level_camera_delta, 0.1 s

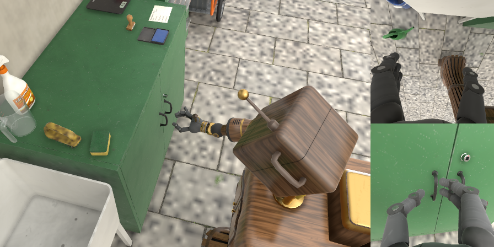R -15 1297 929, -92 15 36, 34 -14 93, 30, tips 0 -25 145, 23 23 146, 0 23 146, -23 100 131. L -180 939 20, 0 100 0, 24 0 97, 126, tips 0 76 145, 23 -74 147, 0 -74 147, -23 -74 147. Camera 1910, 2 82 57, 100 -2 0

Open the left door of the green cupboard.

R493515506489512502499t500500500i500500501m500500501r500503497 L500500500
